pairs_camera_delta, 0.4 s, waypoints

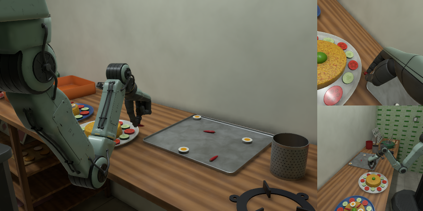R -86 66 1263, 5 94 33, 48 -31 82, 0, tips 20 43 148, 22 65 150, 8 53 85, -13 50 75. Base. Camera 547, -4 -94 -33

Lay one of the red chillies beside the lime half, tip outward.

position x=-71 y=-11 z=+30 rotation rx=-0.4 ry=-15.7 rz=-5.0 thumb thumb_x=+0 thumb_y=+2 thumb_z=-1 index index_x=+0 index_y=-2 index_z=-1 middle middle_x=+0 middle_y=+0 middle_z=+0 ring ring_x=+0 ring_y=+0 ring_z=+0 | base forward=+0 left=+0 turn_left=+0.0
